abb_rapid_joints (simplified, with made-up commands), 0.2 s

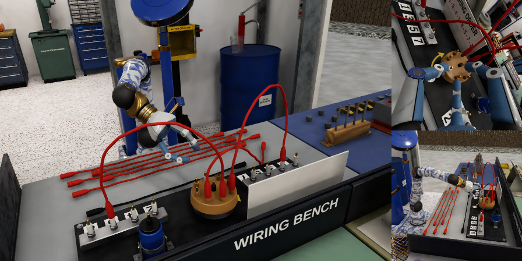R joints 19 6 -2 88 55 63 4, 596 -12 170, 65 53 -55, 69 -71 13, 37, tips 0 -26 146, 23 13 147, -23 13 147. Torso joints 267. Base. Camera 1258 -283 592, -82 36 -45, 42 91 -4
MoveAbsJ [19.2,6.5,-2.2,88.2,55.3,62.8,3.9], v10, fine, tool0;
g_MoveTo 36.8;
Set_thumb [0.0,-26.5,146.5];
Set_index [22.8,13.1,146.5];
Set_middle [-22.8,13.3,146.6];
Set_torso [267.1];
Set_base [0.0,0.0,0.0];

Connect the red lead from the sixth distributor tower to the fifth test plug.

MoveAbsJ [18.9,5.1,-1.5,88.1,52.8,70.1,-0.5], v200, fine, tool0;
g_MoveTo 37.6;
Set_thumb [0.0,-27.5,146.5];
Set_index [23.2,13.2,146.6];
Set_middle [-23.2,13.7,147.1];
Set_base [0.1,0.0,0.0];
